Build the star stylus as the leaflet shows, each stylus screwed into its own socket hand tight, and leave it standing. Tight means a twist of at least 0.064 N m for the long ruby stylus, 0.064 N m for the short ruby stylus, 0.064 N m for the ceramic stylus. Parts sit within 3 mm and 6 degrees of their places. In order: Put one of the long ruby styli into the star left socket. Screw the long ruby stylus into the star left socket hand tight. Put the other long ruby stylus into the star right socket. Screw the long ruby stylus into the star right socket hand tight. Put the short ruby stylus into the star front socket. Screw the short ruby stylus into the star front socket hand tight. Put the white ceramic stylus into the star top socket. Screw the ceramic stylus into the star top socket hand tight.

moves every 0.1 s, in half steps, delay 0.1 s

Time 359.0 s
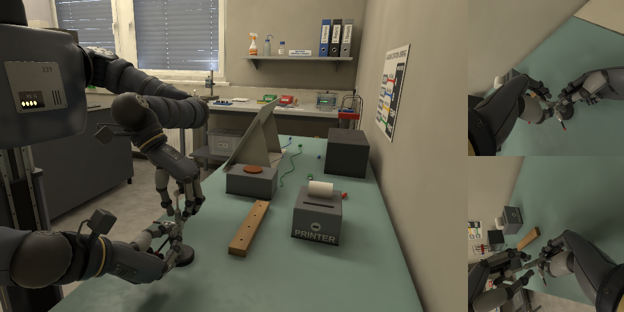C517 R471578374530500595568570479004t514537624i524555625m506556624r490543556l478542551e366536312 L473570382500600499405500531019t515470625i524436626m506436625r490460566l479461559e472533467

hold
L500500500497500502500i500506500
Lt500499500i500506500m500505500
Li500506499m500505500
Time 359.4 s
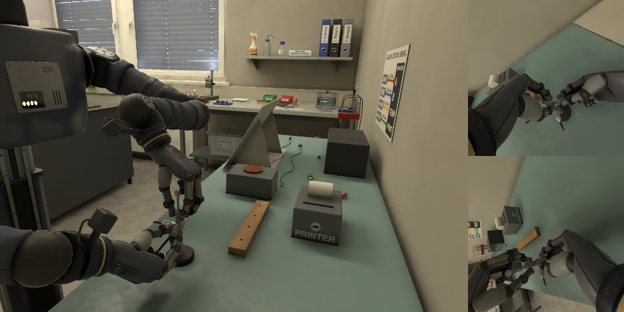C517 R471578374530500595568570479004t514537624i524555625m506556624r490543556l478542551e366536312 L473570382497600490405501532009t515466625i524442626m506441625r490460566l479461559e472536472

Li500505499m500505500
Li500500499m500505500
Lt500494498i499503499m500501499
Lt501486495i498506498m500504497r500499498l500499498
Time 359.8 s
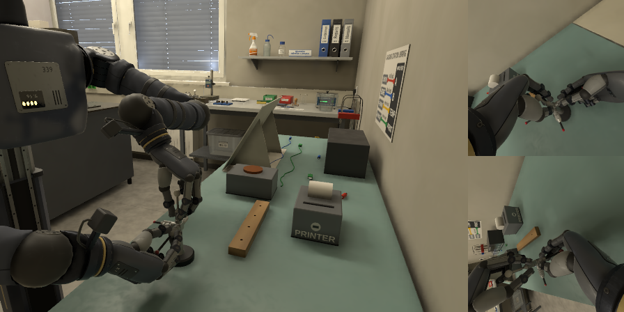C517 R471578374530500595568570479004t514537624i524555625m506556624r490543556l478542551e366536312 L473570382497600490405501532007t515467625i524445625m506445626r490460566l479461559e472536472

Lt502482494i498509497m500506496r500500497l501500497
Lt502484495l501499497
Lr500500497l501499497
L500500500500504500500r500500497
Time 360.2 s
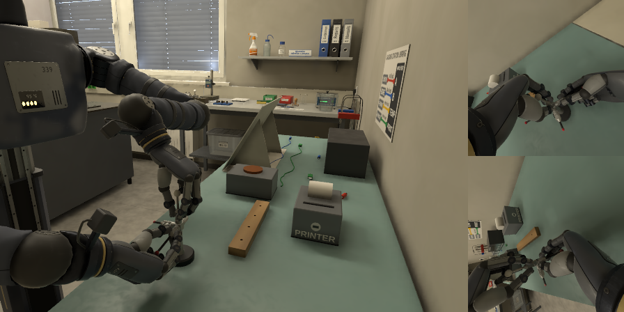C517 R471578374530500595568570479004t514537624i524555625m506556624r490543556l478542551e366536312 L473571382497600491405501532004t515464624i524446625m507445625r490460563l479461557e472536472

L500500500499510498500m499507496l500500498
L500500500499518498500r500500497l500500498
L500500500499526498500
L502500499498532497500r500499497l500499498
